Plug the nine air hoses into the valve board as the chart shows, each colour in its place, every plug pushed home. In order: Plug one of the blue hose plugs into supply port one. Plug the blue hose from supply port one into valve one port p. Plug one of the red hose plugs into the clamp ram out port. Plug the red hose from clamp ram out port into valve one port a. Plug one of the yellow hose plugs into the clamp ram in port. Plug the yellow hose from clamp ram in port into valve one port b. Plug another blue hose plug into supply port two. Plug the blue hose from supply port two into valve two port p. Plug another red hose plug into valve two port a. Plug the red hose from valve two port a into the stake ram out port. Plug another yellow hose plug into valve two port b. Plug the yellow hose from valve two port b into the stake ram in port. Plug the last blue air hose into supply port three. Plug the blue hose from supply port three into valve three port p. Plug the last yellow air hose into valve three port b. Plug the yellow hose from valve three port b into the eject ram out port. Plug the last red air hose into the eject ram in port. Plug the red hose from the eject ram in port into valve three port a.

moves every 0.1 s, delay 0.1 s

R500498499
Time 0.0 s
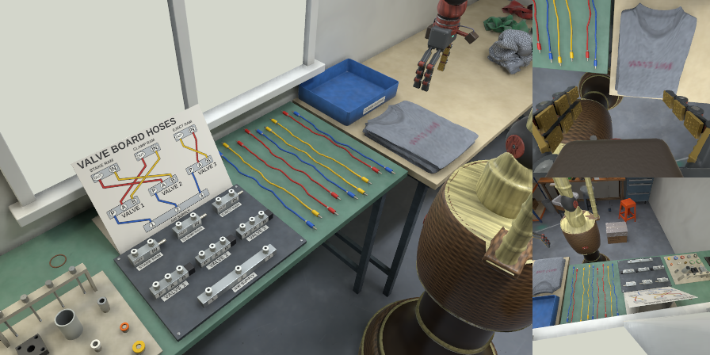C544 R624687550500600500564500577132e647558467

B503503502
B510510508
R499499498 B520520515
B529530521
B534536525
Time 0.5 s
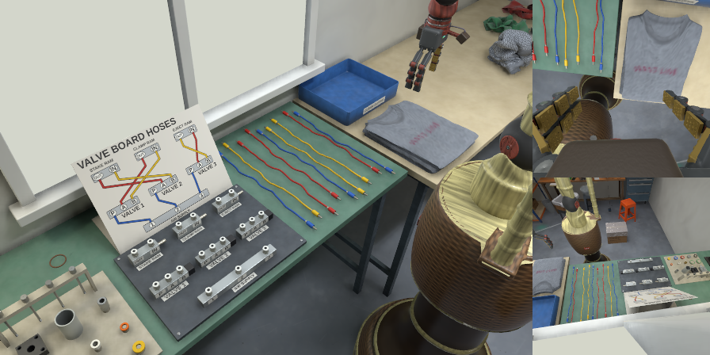C544 R614686548499600499561501579132e640558466

B536538527
B535537526
B531532523
B523524517
B514514510
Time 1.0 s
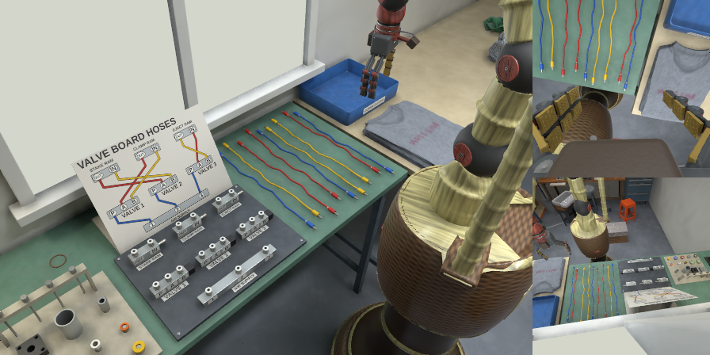C544 R578687540501600500554500584132e613558460

hold
hold
hold
hold
hold
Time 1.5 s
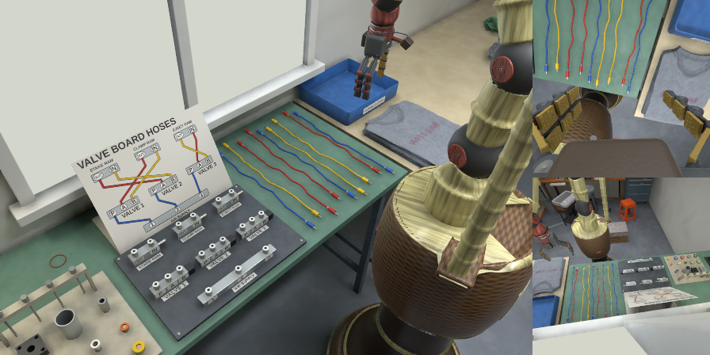C544 R576686539500600499553501585132e608558459

hold
hold
hold
R492501488497501499460
R482504476493502497460
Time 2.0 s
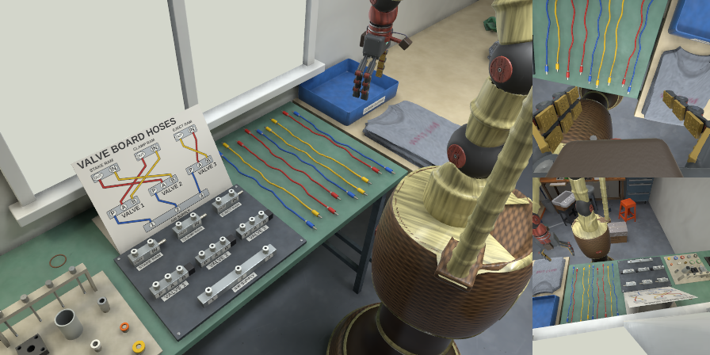C544 R575687539500600499553501585132e608558459

R474508466490503495460
R470509461489503495500
R468509458488503495500
R469509457487503495460
R470509457487503495460
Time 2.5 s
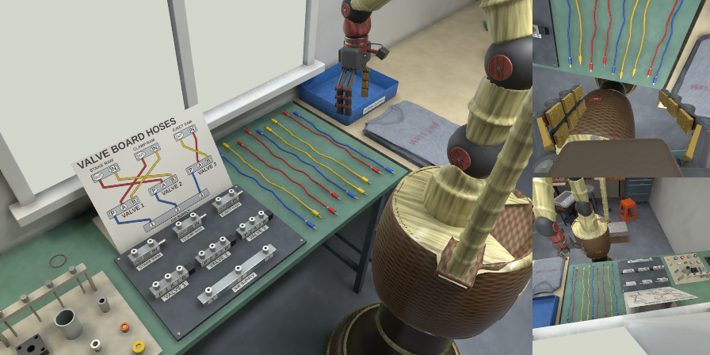C544 R560691520509598481558510581118e601560463

R469509458487503495460
R469509458487504495460
R468510459487504495460
R469510458487503495460
R469510458487503495460
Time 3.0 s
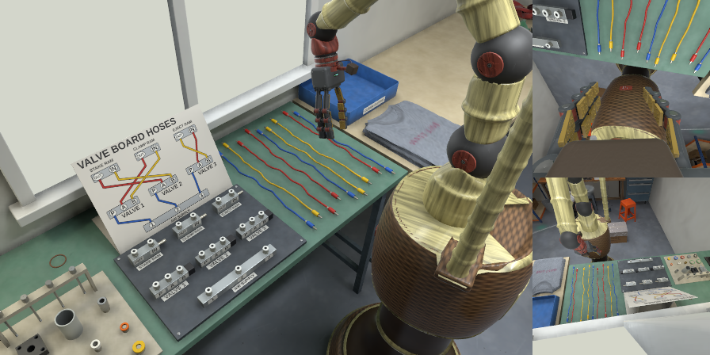C544 R544697499518590460564520574072e588565469

R470509459488503494460
R471509461488503494464
R475508466489503495500
R480507472491503497500
R489503484495502499500
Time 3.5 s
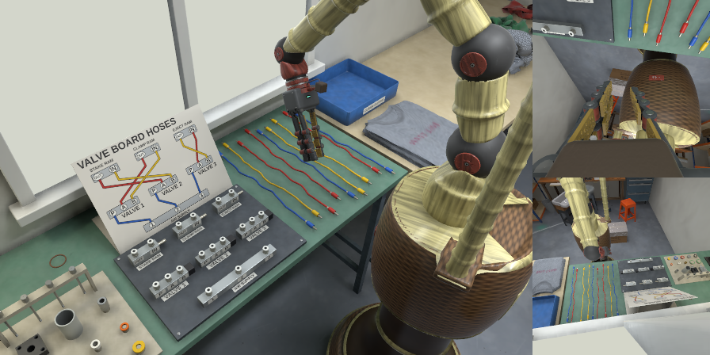C544 R529702479526578443570526566027e571573474

hold
hold
hold
hold
hold
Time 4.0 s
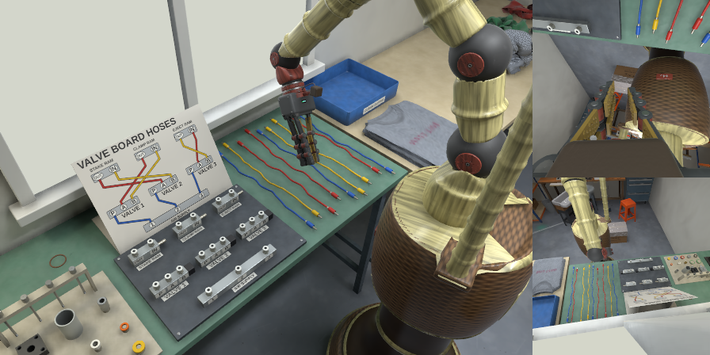C544 R527703477525576440571527565022e568575474

hold
R501498500
hold
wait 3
R502503500e496507503
R502509500e496513503
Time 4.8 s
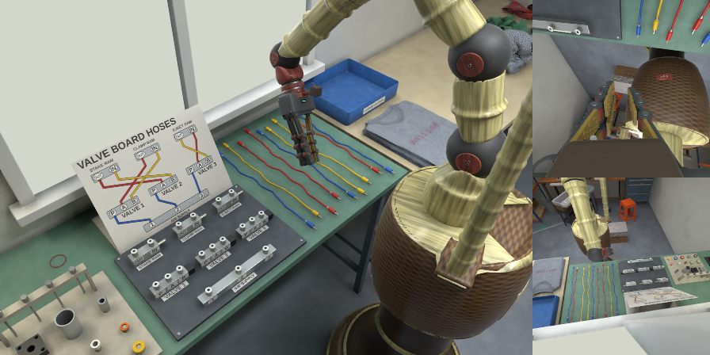C544 R526703477525576440571528565022e568575474

R502515500e496519503
R501519500e496522503
R501523500e494525504
R501522500e495524503
R501519500e496523503
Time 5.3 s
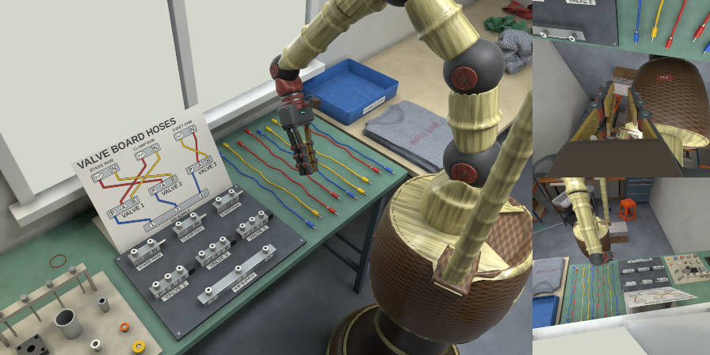C544 R527713477525576440571528565022e567583475

R501516500e498521502
R502517500e497521502
R502516500e497521502
R501516500e497521502
R501517501e497521502
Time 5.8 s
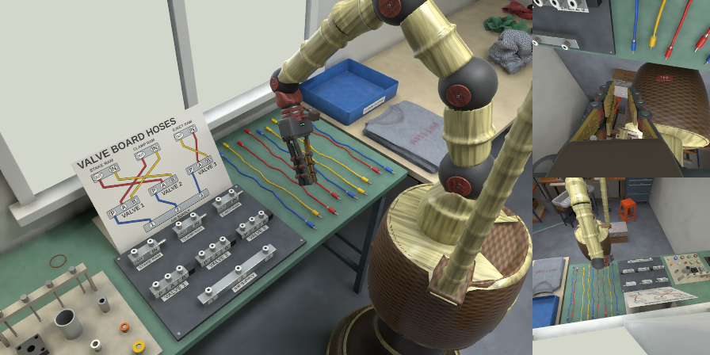C544 R527723477525576440571528565022e567593475

R501518500e497521502
R501518500e497521502
R501517500e497521502
R502517500e497521502
R502515500e498520502
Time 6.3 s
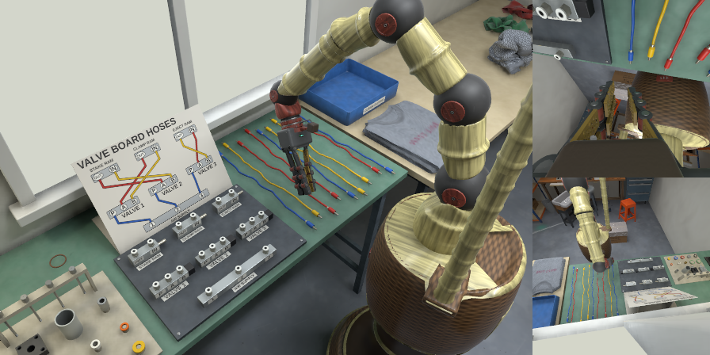C544 R526733477525576440571528565022e567603475

R501515500e497520502
R501516500e497520502
R501517500e497521502
R501517500e497521502
R501517500e497521502
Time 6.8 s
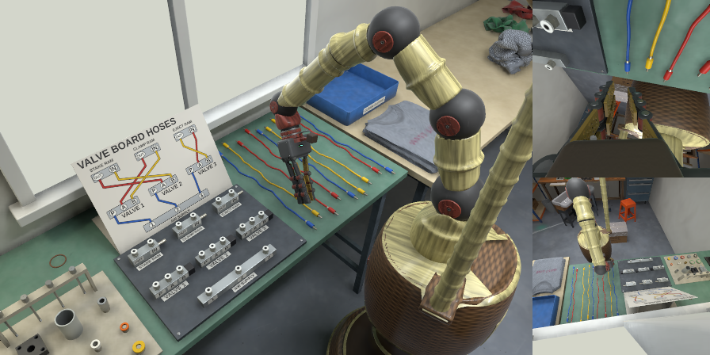C544 R527742477525576440571528565022e567612475

R501516500e497521502
R501517500e497521502
R501516500e497520502
R502515500e497519502
R501514500e498518502
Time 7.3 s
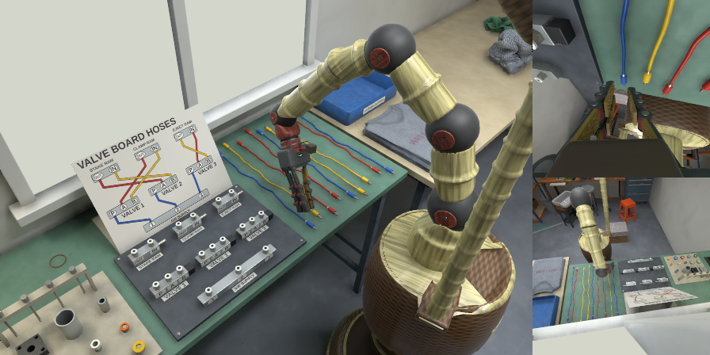C544 R527751477525576440571528565022e567622475

R501511500e499517501
R501506500e500513500
hold
hold
hold
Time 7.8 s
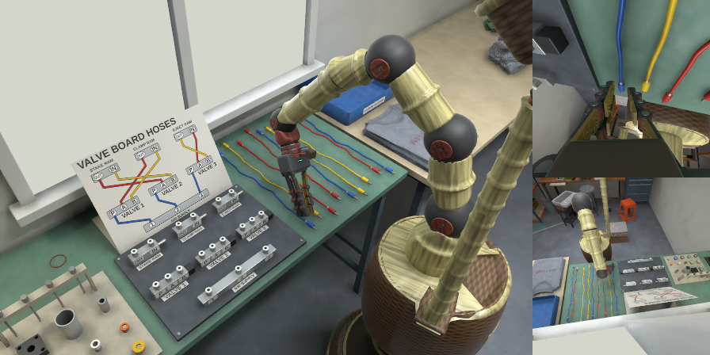C544 R527756477525576440571528565022e568628474

hold
hold
R502500500
R502502498
R502503497
R502503497
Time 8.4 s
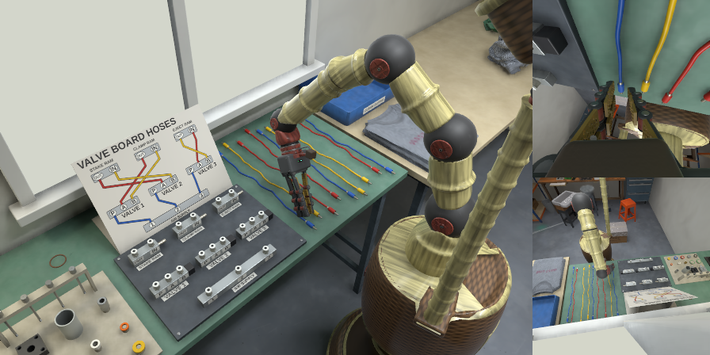C544 R527756476525576440571528565022e568628474

R503504497500499500500
R503504497
R503504497
R502504497
R503504497
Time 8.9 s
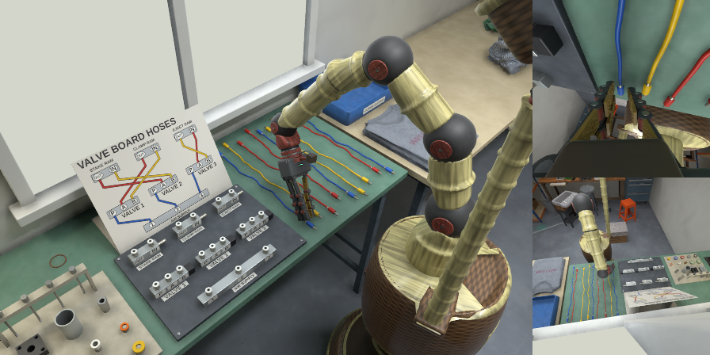C544 R527759475526576440571527565022e567628474

R503503497
R503503497
R502503496
R501499500
hold
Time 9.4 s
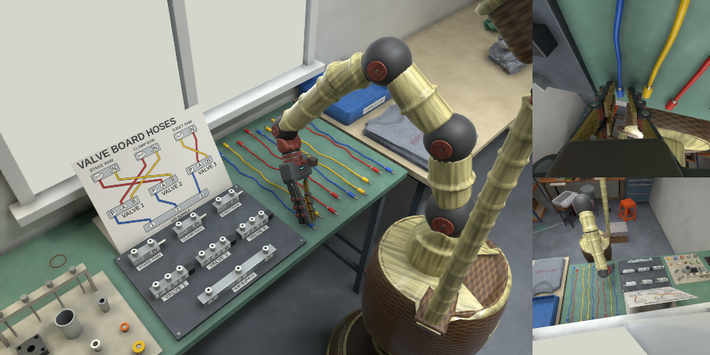C544 R528761474526576440571527565022e566629474

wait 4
R500500500
R500501500500500500478
hold
hold
hold
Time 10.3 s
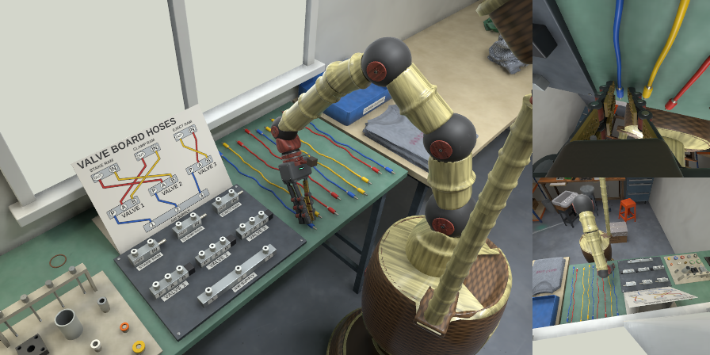C544 R528761474526576440571527565022e566629475

hold
hold
hold
hold
hold
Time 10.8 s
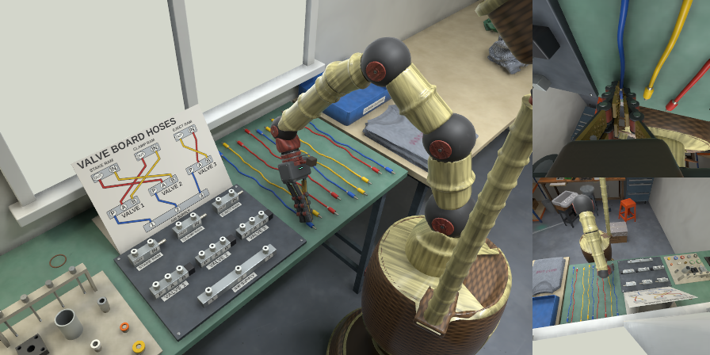C544 R528761474526576440571528565004e566629475

hold
hold
hold
R501499500500500500500
hold
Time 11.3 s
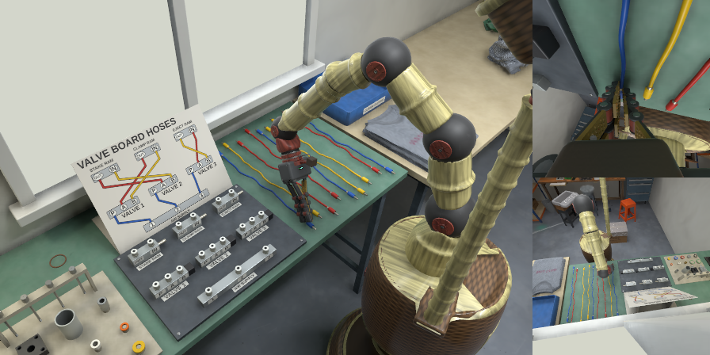C544 R528761474526576440571528565003e566629475

hold
hold
hold
hold
hold
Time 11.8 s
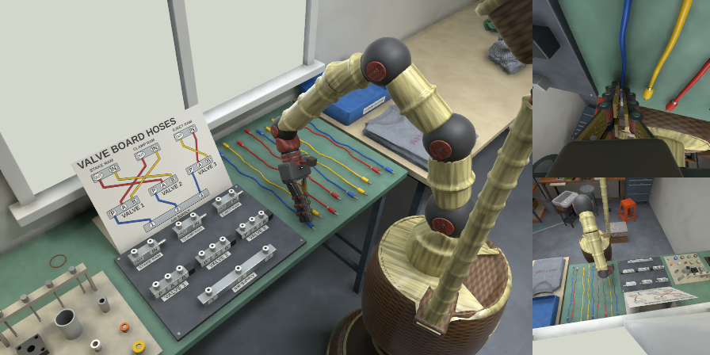C544 R528761474526576440571528565003e566629475

hold
R501499500500500500516
hold
hold
hold
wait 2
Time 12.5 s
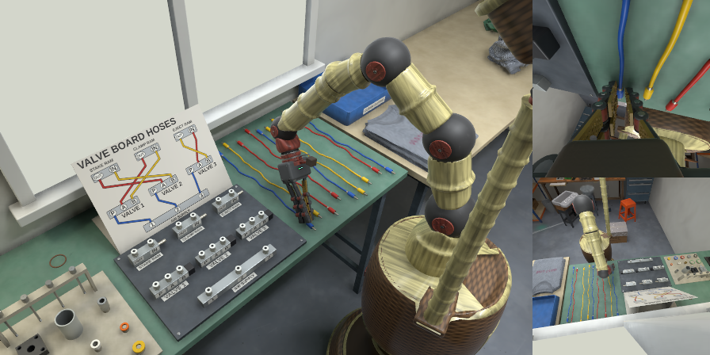C544 R527761474526576440571528565018e566629475

R501497501
R500492505
R499487508
R498485509
R498487509
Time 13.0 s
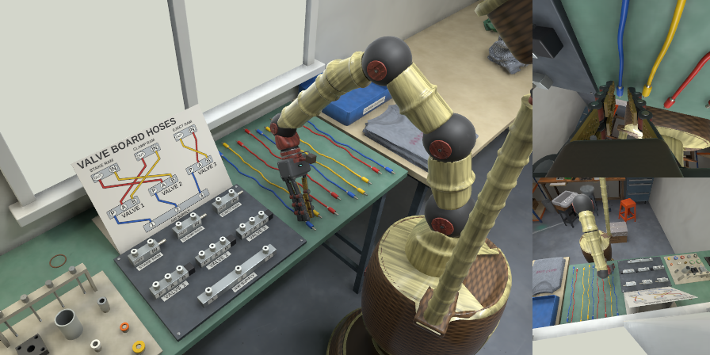C544 R527758476526576440571528565022e567629475

R499491506
hold
hold
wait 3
R502499499
hold
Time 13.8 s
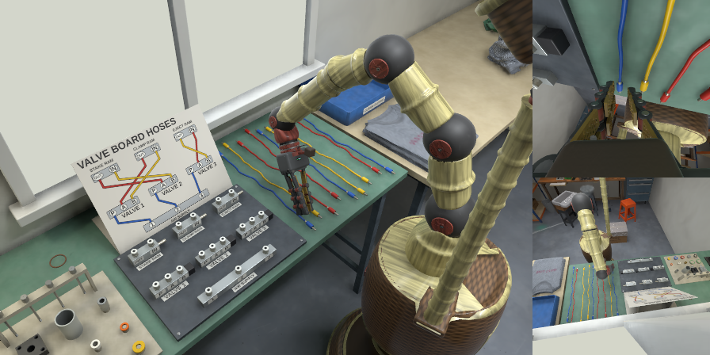C544 R526755478526576440571528565022e568628475

hold
hold
hold
R502500499500501500500
R503502497
R503503496500502500500
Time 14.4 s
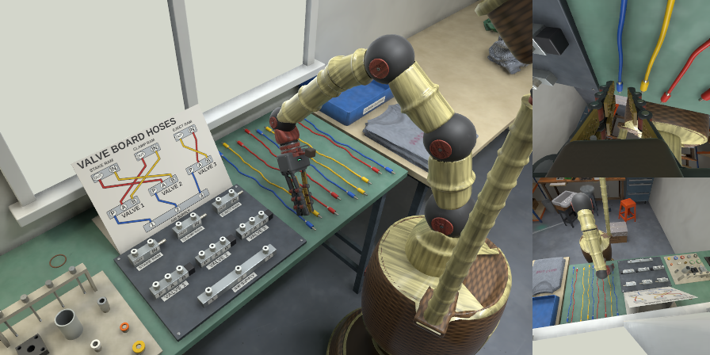C544 R527756477525576440571527565022e568628475

R502503497
R503503497500502500500
R503503497
R503503496500502500500
R503503496
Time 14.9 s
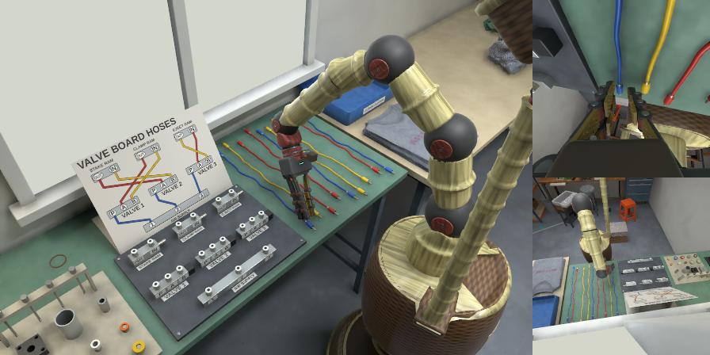C544 R527758476524576439573527563022e568628475

R503503496500502500500
R503503497
R503503497
R502503497
R502503496
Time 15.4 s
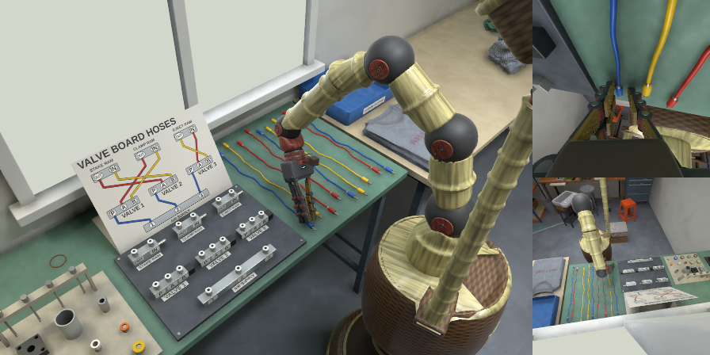C544 R529760474523576439574527561022e568628475

R503503496
R501498500
hold
hold
hold
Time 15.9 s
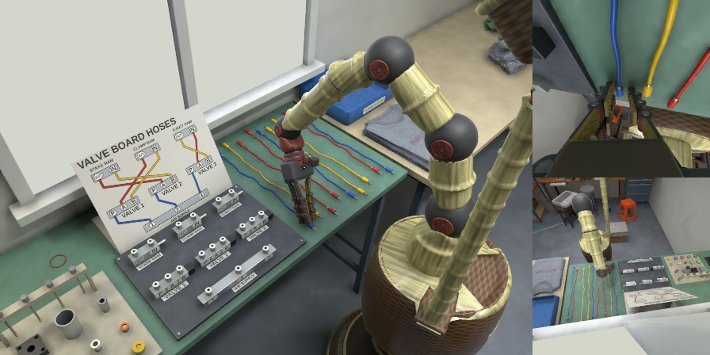C544 R529761473523576439574527561022e568628475

hold
hold
R501500500
R501500500500501500478
R501500500
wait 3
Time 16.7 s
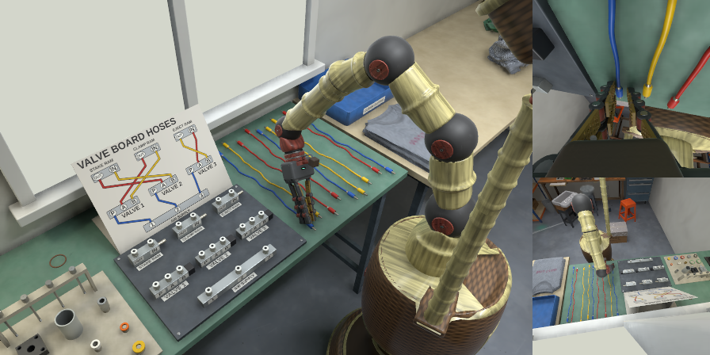C544 R528761473522576438575527560017e568629475

hold
hold
hold
hold
hold
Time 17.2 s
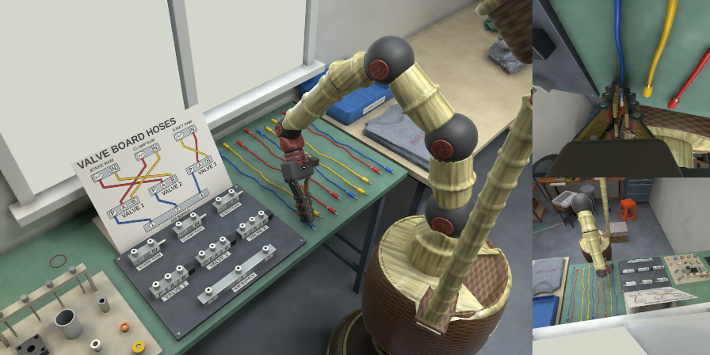C544 R528761473522575438575527560004e568629475

hold
hold
hold
R501499500
hold
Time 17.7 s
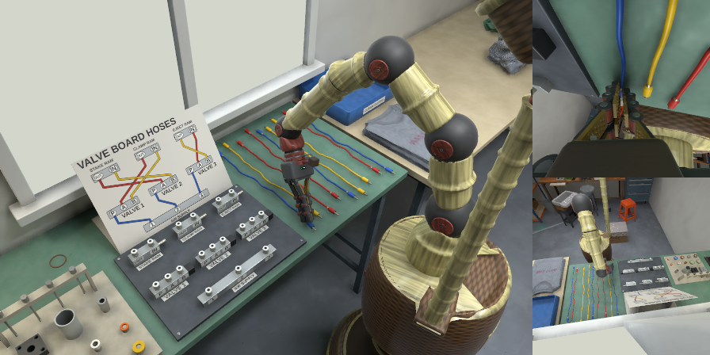C544 R528761473522575438575527560003e568629475

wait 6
R501499500500500500516
hold
hold
hold
hold
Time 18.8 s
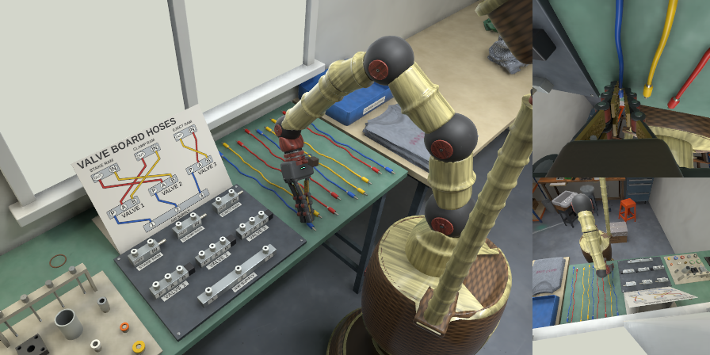C544 R528761474522575438575527560010e567629475

R501498500
R501497501
R500492505
R499488509
R498486510
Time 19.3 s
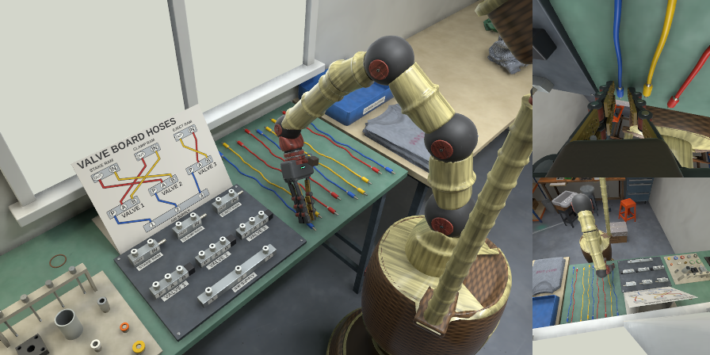C544 R528760474522575438575527560022e568628475

R499487508
R499491505
hold
hold
hold
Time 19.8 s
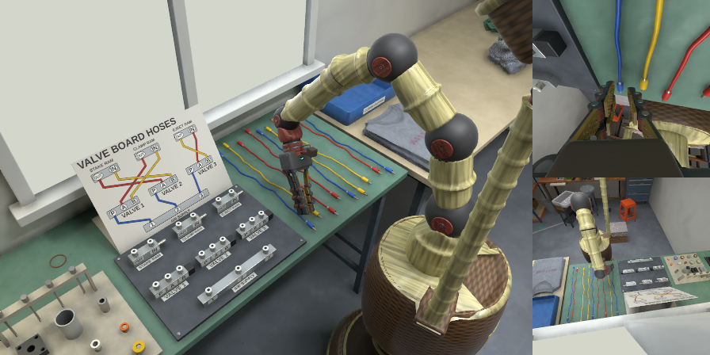C544 R527755478522575438575527560022e569627475

R502500499
R502502497
R502503496
R502503496500501501500
R503503497
R503503497
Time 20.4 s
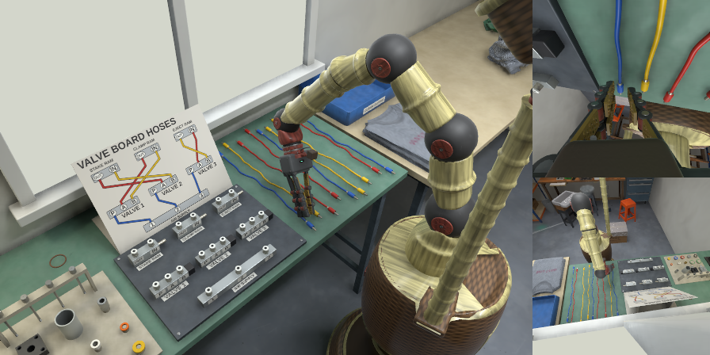C544 R527757476522576438575527560022e569628475

R502503497
R502503496500501500500
R503504496
R503503496
R502503497
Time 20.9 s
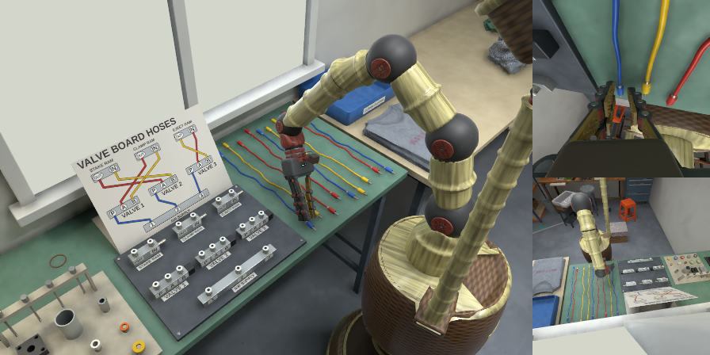C544 R528759475521576438576527559022e569628475

R502503497
R502503496
R503503496
R501499500
R501498501
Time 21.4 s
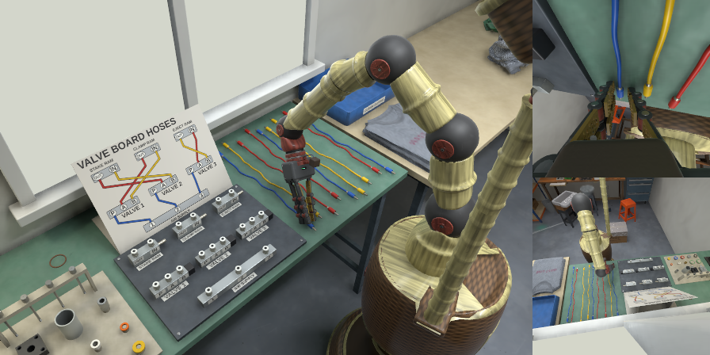C544 R529761473521576438576527559022e568628475

hold
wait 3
R501500500
R501500500500501500478
hold
hold
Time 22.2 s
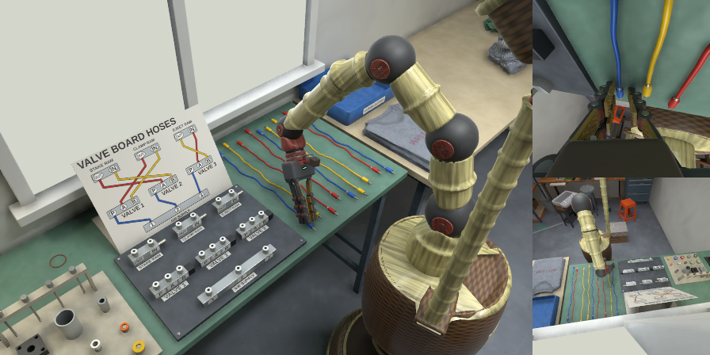C544 R529761473521576438576527559022e568628475

hold
hold
hold
R502500500
hold
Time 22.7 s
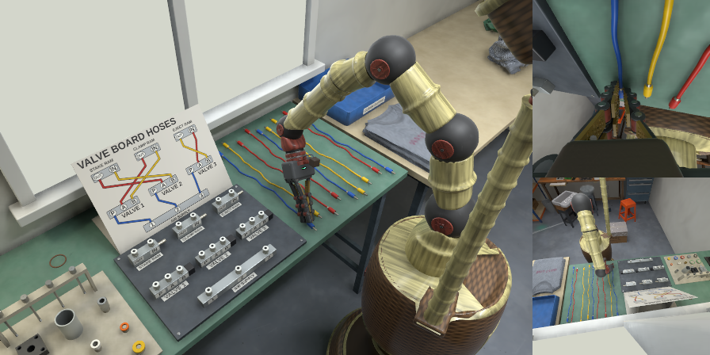C544 R528761473520576438576528558005e568628475

hold
hold
hold
hold
R501499500
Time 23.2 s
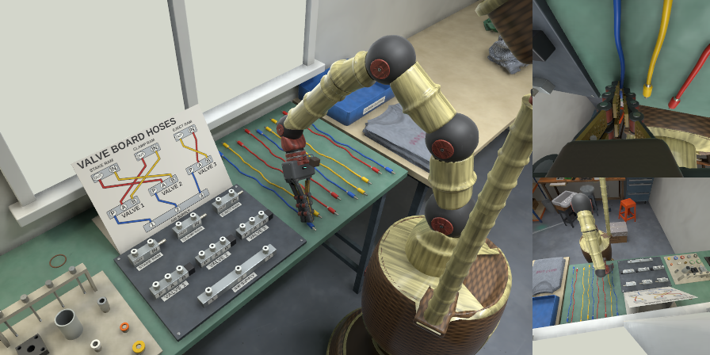C544 R528761474520576438576528558004e568628475

hold
hold
hold
hold
hold
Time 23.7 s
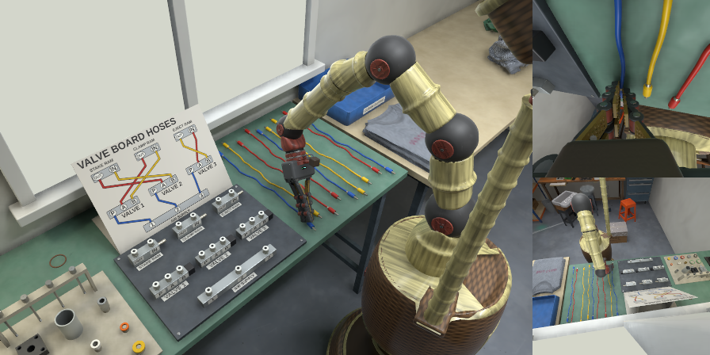C544 R528761474520576438576527558003e568628475

hold
hold
R501499500500500500516
hold
hold
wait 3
